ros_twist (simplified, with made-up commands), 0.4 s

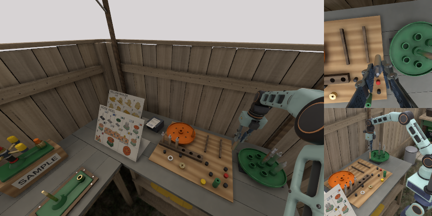R 622 100 202, 1 1 -100, 38 -93 -1, 20. Base. Camera -11 191 727, 64 52 -57, 63 -77 0

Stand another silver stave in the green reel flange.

twist: {linear: {x: 0.132, y: -0.199, z: -0.020}, angular: {x: 0.02, y: 0.00, z: -0.16}}
gripper: {position: 0.000}
cmd_vel: {linear: {x: 0.000, y: 0.000}, angular: {z: 0.000}}
